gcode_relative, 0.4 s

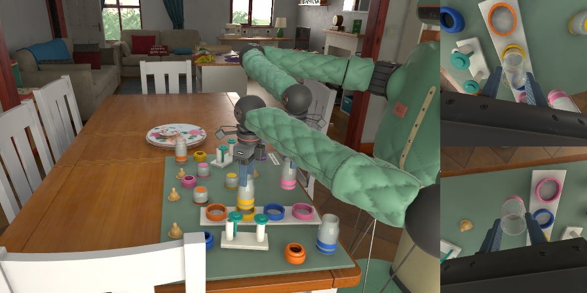R 560 6 936, 0 -1 -100, -7 100 0, 41. L 723 76 926, 0 0 -100, -62 -78 0, 41. Base. Camera 958 870 1393, -17 -90 -40, -98 18 1

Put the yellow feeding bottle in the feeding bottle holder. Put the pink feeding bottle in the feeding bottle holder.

T1 G91 G1 X-13.5 Y79.2 Z-7.5 A0.0 B0.0 C0.0 S36.2
T2 G91 G1 X-0.9 Y0.8 Z-0.1 A0.4 B0.1 C1.0 S35.6
